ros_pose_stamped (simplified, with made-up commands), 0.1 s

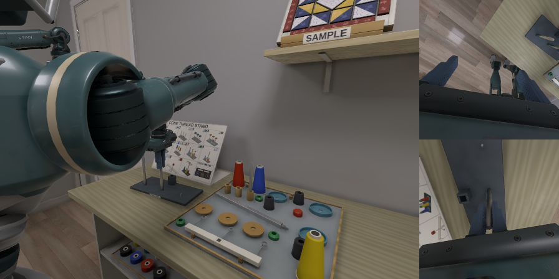R 526 -66 928, 0 0 -100, -97 24 0, 12. L 494 308 1231, 0 0 -100, 0 -100 0, 110. Base. Camera -224 -430 1217, 96 20 -22, 20 -98 -1
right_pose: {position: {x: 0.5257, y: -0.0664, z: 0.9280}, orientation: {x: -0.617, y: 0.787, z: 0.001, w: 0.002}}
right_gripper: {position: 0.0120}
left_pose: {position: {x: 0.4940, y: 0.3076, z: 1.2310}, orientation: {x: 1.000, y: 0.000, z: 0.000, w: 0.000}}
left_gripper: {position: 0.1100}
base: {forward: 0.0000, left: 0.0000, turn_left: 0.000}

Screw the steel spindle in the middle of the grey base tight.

right_pose: {position: {x: 0.5248, y: -0.0660, z: 0.9270}, orientation: {x: -0.540, y: 0.842, z: 0.001, w: 0.003}}
right_gripper: {position: 0.0222}
left_pose: {position: {x: 0.4941, y: 0.3078, z: 1.2309}, orientation: {x: 1.000, y: 0.000, z: 0.000, w: 0.000}}
base: {forward: 0.0000, left: 0.0001, turn_left: 0.000}
